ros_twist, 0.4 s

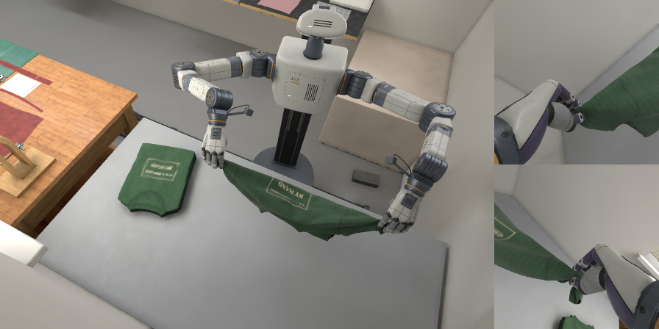R 633 -219 401, 25 5 -97, 95 17 26, 1, tips 14 35 125, 21 52 126, 3 52 126, -13 48 122, -28 49 109. L 700 346 400, 24 -8 -97, -91 32 -25, 1, tips 16 -34 124, 22 -51 126, 2 -50 127, -12 -47 122, -28 -49 109. Base. Camera 1175 -4 1299, -53 -12 -84, -27 96 4

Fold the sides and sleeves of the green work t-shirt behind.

right_twist: {linear: {x: 0.000, y: 0.002, z: 0.002}, angular: {x: 0.00, y: 0.00, z: 0.00}}
right_gripper: {position: 0.000}
right_thumb: {thumb_x: 0.000, thumb_y: 0.000, thumb_z: 0.000}
right_index: {index_x: 0.000, index_y: 0.000, index_z: 0.000}
right_middle: {middle_x: 0.000, middle_y: 0.000, middle_z: 0.000}
right_ring: {ring_x: 0.000, ring_y: 0.000, ring_z: 0.000}
right_little: {little_x: 0.000, little_y: 0.000, little_z: 0.000}
left_twist: {linear: {x: -0.001, y: 0.003, z: 0.005}, angular: {x: 0.00, y: 0.00, z: 0.00}}
left_gripper: {position: 0.000}
left_thumb: {thumb_x: 0.000, thumb_y: 0.000, thumb_z: 0.000}
left_index: {index_x: 0.000, index_y: 0.000, index_z: 0.000}
left_middle: {middle_x: 0.000, middle_y: 0.000, middle_z: 0.000}
left_ring: {ring_x: 0.000, ring_y: 0.000, ring_z: 0.000}
left_little: {little_x: 0.000, little_y: 0.000, little_z: 0.000}
cmd_vel: {linear: {x: 0.000, y: 0.000}, angular: {z: 0.000}}
